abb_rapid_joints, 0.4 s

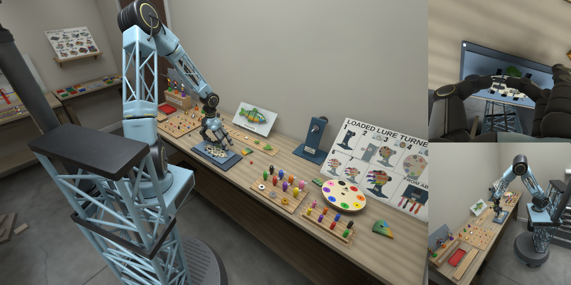R joints -30 33 -37 127 37 31 62, 563 -24 52, -1 -3 -100, -12 -99 3, 24, tips 0 -26 158, 30 111 168, 0 21 161, -30 110 168. Torso joints 525. Base. Camera -332 -458 773, 73 35 -59, 40 -92 -4
MoveAbsJ [-29.8,33.2,-37.5,127.1,36.7,31.1,61.6], vmax, fine, tool0;
g_MoveTo 23.8;
Set_thumb [0.0,-25.6,157.7];
Set_index [30.3,110.6,167.6];
Set_middle [0.0,21.4,160.6];
Set_ring [-30.3,110.4,168.1];
Set_torso [524.8];
Set_base [0.0,0.0,0.0];

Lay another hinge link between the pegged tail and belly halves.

MoveAbsJ [-30.1,34.0,-38.2,128.7,38.6,30.2,65.1], vmax, fine, tool0;
g_MoveTo 19.9;
Set_thumb [0.0,-23.4,156.4];
Set_index [30.3,110.5,167.7];
Set_middle [0.0,18.8,159.0];
Set_ring [-30.3,110.9,167.4];
